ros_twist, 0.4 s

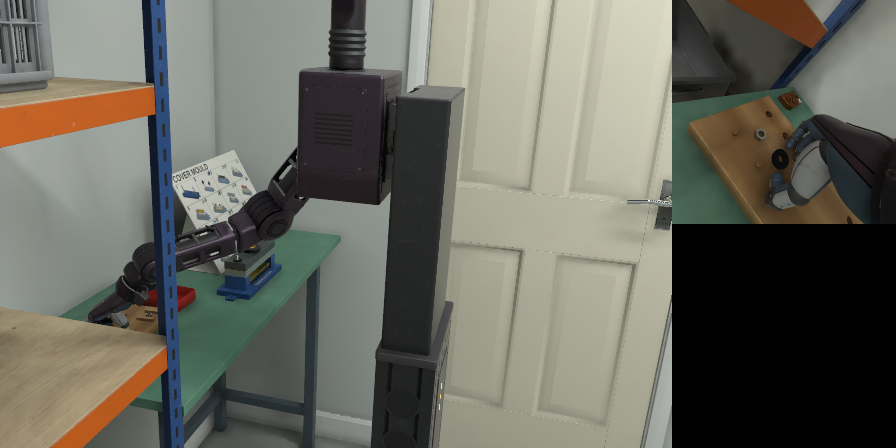R 514 93 21, 0 0 -100, 94 35 0, 21, tips 13 16 91, 14 62 92, 5 36 62, -8 33 55, -18 33 50. Base. Camera -247 1107 663, 25 -92 -30, -96 -28 4

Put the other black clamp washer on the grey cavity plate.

twist: {linear: {x: -0.001, y: 0.000, z: -0.003}, angular: {x: 0.00, y: 0.00, z: 0.00}}
gripper: {position: 0.013}
thumb: {thumb_x: 0.003, thumb_y: 0.014, thumb_z: -0.003}
index: {index_x: 0.003, index_y: -0.013, index_z: -0.001}
middle: {middle_x: 0.000, middle_y: 0.000, middle_z: 0.000}
ring: {ring_x: 0.000, ring_y: 0.000, ring_z: 0.000}
little: {little_x: 0.000, little_y: 0.000, little_z: 0.000}
cmd_vel: {linear: {x: 0.000, y: 0.000}, angular: {z: 0.000}}
